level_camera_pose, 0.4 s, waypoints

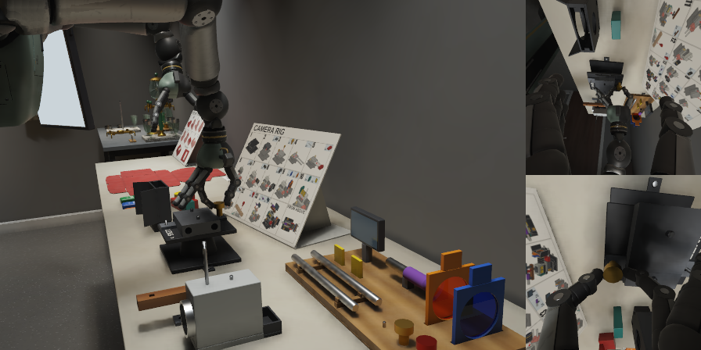R -123 305 1136, 0 100 -1, -87 -1 -50, 25, tips 0 -23 145, 23 102 129, 0 20 146, -23 100 132. L -237 127 1346, 16 88 -45, 94 1 35, 126, tips 0 76 145, 23 -74 147, 0 -74 147, -23 -74 147. Base. Camera 406, -1 21 98, 100 5 0
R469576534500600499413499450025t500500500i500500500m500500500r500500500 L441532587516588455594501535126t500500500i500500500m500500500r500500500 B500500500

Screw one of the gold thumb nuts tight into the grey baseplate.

R469577534499600499401499517008t500514495i500490509m500483494r500490507
